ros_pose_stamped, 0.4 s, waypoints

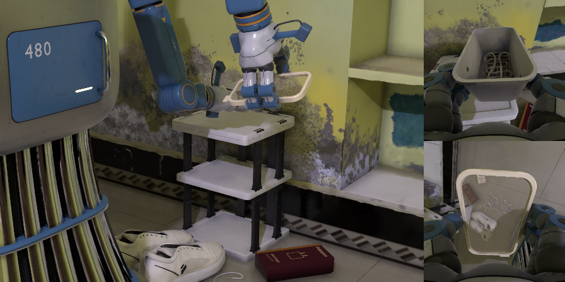R 356 319 585, 11 39 -92, 20 -91 -36, 77, tips 0 -50 116, 15 49 117, -15 49 117. L 25 711 433, 9 97 -21, 100 -10 -1, 65, tips 0 46 116, 15 -43 117, -15 -41 117. Camera 954 -709 844, -55 78 -29, 82 58 1
right_pose: {position: {x: 0.3558, y: 0.3186, z: 0.5848}, orientation: {x: -0.975, y: -0.088, z: -0.074, w: 0.191}}
right_gripper: {position: 0.0768}
right_thumb: {thumb_x: 0.0000, thumb_y: -0.0503, thumb_z: 0.1157}
right_index: {index_x: 0.0152, index_y: 0.0491, index_z: 0.1172}
right_middle: {middle_x: -0.0153, middle_y: 0.0490, middle_z: 0.1173}
left_pose: {position: {x: 0.0246, y: 0.7112, z: 0.4327}, orientation: {x: -0.578, y: -0.520, z: -0.463, w: 0.426}}
left_gripper: {position: 0.0649}
left_thumb: {thumb_x: 0.0000, thumb_y: 0.0457, thumb_z: 0.1155}
left_index: {index_x: 0.0154, index_y: -0.0430, index_z: 0.1173}
left_middle: {middle_x: -0.0150, middle_y: -0.0406, middle_z: 0.1172}

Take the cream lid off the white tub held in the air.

right_pose: {position: {x: 0.3559, y: 0.3187, z: 0.5847}, orientation: {x: -0.975, y: -0.088, z: -0.073, w: 0.191}}
right_gripper: {position: 0.0623}
right_thumb: {thumb_x: 0.0000, thumb_y: -0.0291, thumb_z: 0.1126}
right_index: {index_x: 0.0152, index_y: 0.0313, index_z: 0.1154}
right_middle: {middle_x: -0.0153, middle_y: 0.0311, middle_z: 0.1154}
left_pose: {position: {x: 0.0123, y: 0.7407, z: 0.3926}, orientation: {x: -0.562, y: -0.547, z: -0.443, w: 0.434}}
left_gripper: {position: 0.0499}
left_thumb: {thumb_x: 0.0000, thumb_y: 0.0253, thumb_z: 0.1109}
left_index: {index_x: 0.0152, index_y: -0.0259, index_z: 0.1136}
left_middle: {middle_x: -0.0152, middle_y: -0.0239, middle_z: 0.1133}
